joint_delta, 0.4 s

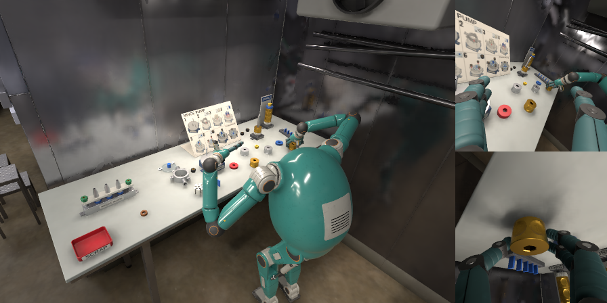R joints 104 97 -90 134 60 -75 9, 471 -361 35, 46 -27 -85, 50 86 0, 50, tips 0 -37 146, 12 31 147, -12 29 147. L joints 20 41 46 142 -76 68 -79, 376 235 238, 60 -80 -7, -71 -57 41, 126, tips 0 75 145, 12 -74 147, -12 -74 147. Torso joints 422. Base. Camera -654 872 960, 72 -44 -53, -50 -87 4

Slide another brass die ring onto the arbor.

R567485561447605454396485t500529491i500476493m500477493 L499499500500500500499500 B500500500
